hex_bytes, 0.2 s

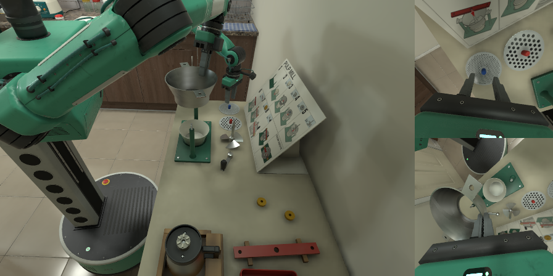R -8 323 669, -18 93 -33, 44 38 82, 2. L 125 562 887, -1 100 0, -61 -1 -79, 42. Base. Camera 624, 1 68 73, 100 -2 0

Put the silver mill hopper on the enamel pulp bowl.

7D99C094580D8AC998FFF8027FA8028008008009D4800800800
